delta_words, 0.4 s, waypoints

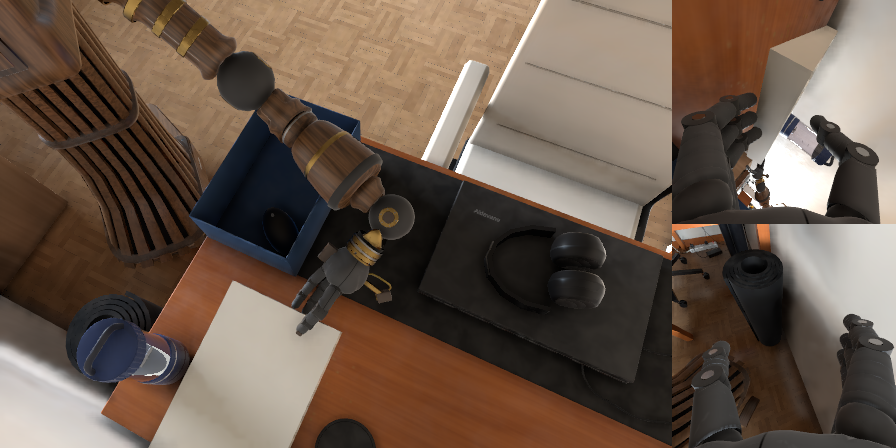R -860 894 300, 54 63 -57, -67 -9 -74, 126, tips 0 -75 145, 23 74 147, 0 74 147, -23 74 147. L -90 810 142, -65 43 -63, 0 -83 -56, 62, tips 0 40 145, 23 -39 146, 0 -39 146, -23 -34 146. Camera 891, -4 93 36, 100 5 0

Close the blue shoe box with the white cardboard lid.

L left 5 up 6 away 5 tipnear 7 cw 8 tipright 5 open 1t500501500i500499500m500501500r500496500
